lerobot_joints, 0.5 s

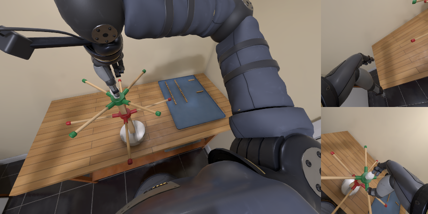R joints 113 23 -77 119 82 -99 89, 415 -5 404, -1 0 -100, 99 10 -1, 46, tips 15 16 125, 24 77 125, 6 77 125, -10 40 66, -22 39 60. L joints 75 105 -51 127 93 -74 26, 380 420 355, 0 0 -100, -100 0 0, 96, tips 15 12 123, 21 -106 124, 4 -106 125, -13 -107 122, -28 -104 102. Torso joints 722. Base. Camera 119 -31 627, 56 -26 -78, -42 -91 0
{"right_j1.pos": 112.8, "right_j2.pos": 22.7, "right_j3.pos": -76.9, "right_j4.pos": 119.3, "right_j5.pos": 82.4, "right_j6.pos": -99.2, "right_j7.pos": 89.5, "right_grip.pos": 48, "right_thumb_x.pos": 15.2, "right_thumb_y.pos": 16.5, "right_thumb_z.pos": 124.6, "right_index_x.pos": 23.8, "right_index_y.pos": 77.0, "right_index_z.pos": 125.1, "right_middle_x.pos": 6.1, "right_middle_y.pos": 77.3, "right_middle_z.pos": 125.2, "right_ring_x.pos": -9.9, "right_ring_y.pos": 40.0, "right_ring_z.pos": 66.1, "right_little_x.pos": -21.6, "right_little_y.pos": 39.1, "right_little_z.pos": 59.8, "left_j1.pos": 75.0, "left_j2.pos": 105.4, "left_j3.pos": -50.7, "left_j4.pos": 127.4, "left_j5.pos": 92.8, "left_j6.pos": -73.6, "left_j7.pos": 26.1, "left_grip.pos": 100, "left_thumb_x.pos": 15.1, "left_thumb_y.pos": 12.0, "left_thumb_z.pos": 123.1, "left_index_x.pos": 21.1, "left_index_y.pos": -105.7, "left_index_z.pos": 124.2, "left_middle_x.pos": 4.0, "left_middle_y.pos": -106.2, "left_middle_z.pos": 125.3, "left_ring_x.pos": -12.5, "left_ring_y.pos": -106.9, "left_ring_z.pos": 121.6, "left_little_x.pos": -28.1, "left_little_y.pos": -104.4, "left_little_z.pos": 102.2, "t1.pos": 722.3, "forward.pos": 0.0, "left.pos": 0.0, "turn_left.pos": 0.0}

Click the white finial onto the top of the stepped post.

{"right_j1.pos": 117.8, "right_j2.pos": 34.0, "right_j3.pos": -73.4, "right_j4.pos": 122.9, "right_j5.pos": 90.1, "right_j6.pos": -99.4, "right_j7.pos": 83.0, "right_grip.pos": 48, "right_thumb_x.pos": 15.2, "right_thumb_y.pos": 16.6, "right_thumb_z.pos": 124.6, "right_index_x.pos": 23.9, "right_index_y.pos": 77.1, "right_index_z.pos": 125.0, "right_middle_x.pos": 6.1, "right_middle_y.pos": 77.4, "right_middle_z.pos": 125.2, "right_ring_x.pos": -9.9, "right_ring_y.pos": 39.9, "right_ring_z.pos": 66.2, "right_little_x.pos": -20.5, "right_little_y.pos": 39.1, "right_little_z.pos": 59.0, "left_j1.pos": 75.1, "left_j2.pos": 105.6, "left_j3.pos": -50.7, "left_j4.pos": 127.5, "left_j5.pos": 92.9, "left_j6.pos": -73.5, "left_j7.pos": 26.0, "left_grip.pos": 100, "left_thumb_x.pos": 15.1, "left_thumb_y.pos": 12.0, "left_thumb_z.pos": 123.1, "left_index_x.pos": 21.1, "left_index_y.pos": -105.7, "left_index_z.pos": 124.2, "left_middle_x.pos": 4.0, "left_middle_y.pos": -106.2, "left_middle_z.pos": 125.3, "left_ring_x.pos": -12.5, "left_ring_y.pos": -106.9, "left_ring_z.pos": 121.6, "left_little_x.pos": -28.1, "left_little_y.pos": -104.4, "left_little_z.pos": 102.2, "t1.pos": 722.4, "forward.pos": -0.1, "left.pos": 0.0, "turn_left.pos": 0.0}
